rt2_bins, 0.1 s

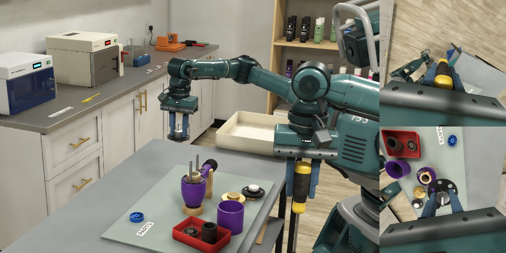R 450 -389 1090, 1 -1 -100, 77 -64 1, 30. L 428 298 1215, 0 1 -100, 88 -47 0, 29. Base. Camera 890 998 1622, -31 -89 -33, -95 32 2

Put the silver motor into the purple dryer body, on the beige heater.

0 121 140 119 128 128 128 255 128 128 128 128 128 128 253 128 128 128
